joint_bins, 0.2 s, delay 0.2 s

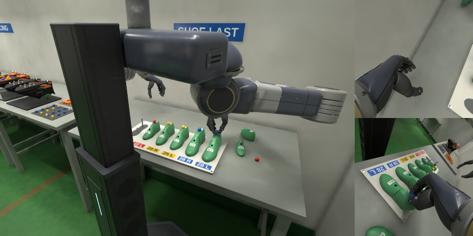R joints 40 81 -100 94 117 -70 -79, 373 -74 102, 0 0 -100, -57 82 0, 10, tips 15 33 124, 21 57 125, 4 58 126, -13 53 122, -28 55 109. L joints 97 86 -94 106 93 -51 -13, 421 382 155, 0 0 -100, -94 34 0, 60, tips 15 -9 125, 21 -84 125, 4 -84 125, -12 -85 122, -28 -87 109. Torso joints 593. Base. Camera -311 -438 545, 67 59 -45, 66 -75 0

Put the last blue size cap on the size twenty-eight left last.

127 127 127 127 127 129 128 0 128 128 128 128 128 128 128 128 128 128 128 128 128 128 128 128 128 128 128 128 128 128 160 128 128 128 128 128 128 128 128 128 128 128 128 128 128 128 128 128 128 128
